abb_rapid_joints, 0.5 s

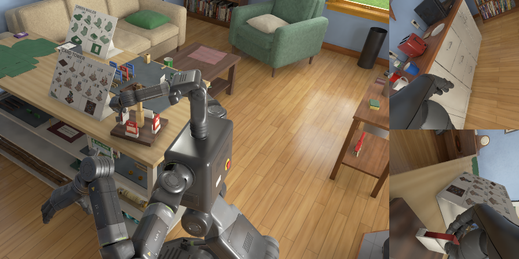R joints 91 50 -91 100 35 -86 41, 579 -344 108, 2 -60 -80, 100 2 1, 8, tips 16 34 124, 24 57 126, 7 57 125, -10 43 56, -22 42 51. L joints 112 101 -59 135 88 -108 57, 277 429 293, 0 0 -100, -86 -50 0, 96, tips 15 12 123, 21 -106 124, 4 -106 125, -13 -107 122, -28 -104 102. Torso joints 234. Base. Camera -299 965 1183, 27 -75 -60, -92 -38 7
T_ROB_R: MoveAbsJ [90.9,49.8,-91.1,100.1,35.3,-85.7,41.0], vmax, fine, tool0;
T_ROB_R: g_MoveTo 7.7;
T_ROB_R: Set_thumb [15.8,33.9,124.2];
T_ROB_R: Set_index [24.1,56.6,126.1];
T_ROB_R: Set_middle [6.6,56.6,125.0];
T_ROB_R: Set_ring [-10.3,43.1,55.7];
T_ROB_R: Set_little [-22.1,42.1,51.0];
T_ROB_L: MoveAbsJ [111.8,100.7,-58.6,134.7,87.9,-108.1,57.5], vmax, fine, tool0;
T_ROB_L: g_MoveTo 96.0;
T_ROB_L: Set_thumb [15.0,12.0,123.1];
T_ROB_L: Set_index [21.1,-105.7,124.2];
T_ROB_L: Set_middle [4.0,-106.2,125.3];
T_ROB_L: Set_ring [-12.5,-106.9,121.5];
T_ROB_L: Set_little [-28.1,-104.4,102.2];
Set_torso [234.0];
Set_base [0.0,0.0,0.0];

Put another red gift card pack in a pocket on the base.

T_ROB_R: g_MoveTo 15.1;
T_ROB_R: Set_thumb [15.4,30.5,124.7];
T_ROB_R: Set_index [24.2,60.7,126.3];
T_ROB_R: Set_middle [6.6,61.1,125.3];
T_ROB_R: Set_ring [-10.4,43.3,55.3];
T_ROB_R: Set_little [-21.7,42.1,51.2];
